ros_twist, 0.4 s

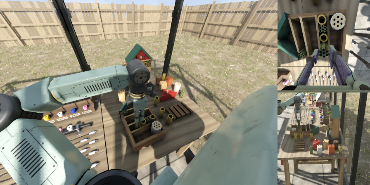R 454 -213 166, 1 0 -100, -97 26 -1, 30. Base. Camera 224 -50 562, 61 -45 -65, -59 -80 0

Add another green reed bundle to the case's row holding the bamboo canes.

twist: {linear: {x: -0.003, y: -0.006, z: -0.114}, angular: {x: 0.00, y: 0.00, z: 0.00}}
gripper: {position: 0.026}
cmd_vel: {linear: {x: 0.000, y: 0.000}, angular: {z: 0.000}}
